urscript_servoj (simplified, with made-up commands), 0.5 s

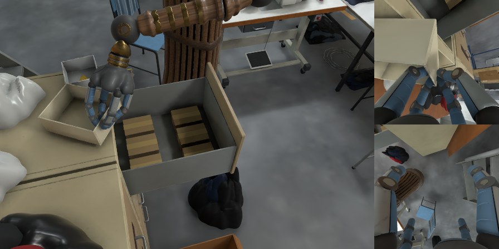R joints -32 116 71 111 63 98 -158, 535 -455 1662, 7 4 -100, -28 -96 -6, 195, tips 0 -110 179, 109 0 179, 0 109 179, -109 0 179. L joints 43 91 -98 91 55 -59 24, 931 261 1394, 64 4 -77, -63 60 -49, 11, tips 0 13 179, 18 -1 179, 1 -18 179, -12 0 180. Torso joints 693. Camera 1273 740 2091, -53 -29 -80, -50 87 2
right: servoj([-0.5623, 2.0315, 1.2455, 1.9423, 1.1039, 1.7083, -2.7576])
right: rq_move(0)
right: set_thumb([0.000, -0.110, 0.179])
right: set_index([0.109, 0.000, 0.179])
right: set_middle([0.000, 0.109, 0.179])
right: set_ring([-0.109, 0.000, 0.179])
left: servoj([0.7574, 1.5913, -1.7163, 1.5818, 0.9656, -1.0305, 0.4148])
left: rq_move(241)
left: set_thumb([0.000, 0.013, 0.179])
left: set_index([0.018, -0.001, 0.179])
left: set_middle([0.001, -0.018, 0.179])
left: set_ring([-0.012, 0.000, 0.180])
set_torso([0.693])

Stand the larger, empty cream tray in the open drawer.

right: servoj([-0.5619, 2.0309, 1.2462, 1.9416, 1.1047, 1.7079, -2.7570])
left: servoj([0.7881, 1.6036, -1.6795, 1.5904, 1.0256, -0.9966, 0.3571])
left: rq_move(255)
left: set_thumb([0.000, -0.019, 0.155])
left: set_index([-0.026, 0.001, 0.144])
left: set_middle([-0.002, 0.025, 0.145])
left: set_ring([0.031, 0.000, 0.142])
